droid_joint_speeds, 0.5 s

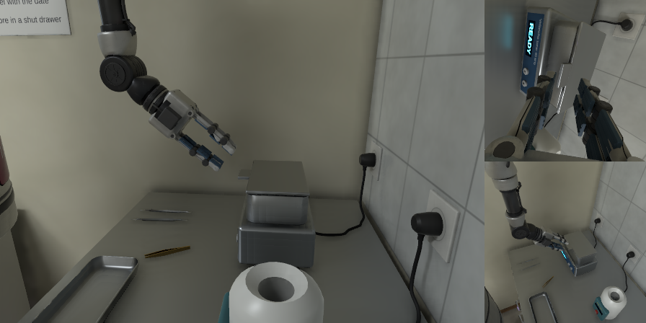R joints 10 55 121 -143 46 87, 535 -201 1086, 54 -54 -65, 46 -46 76, 36. Torso joints 319. Camera 165 -739 1269, 60 75 -30, 78 -63 -1

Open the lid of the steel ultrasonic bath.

[0.10, 0.22, -0.33, -0.04, -0.09, -0.08, 0.70, 0.000]
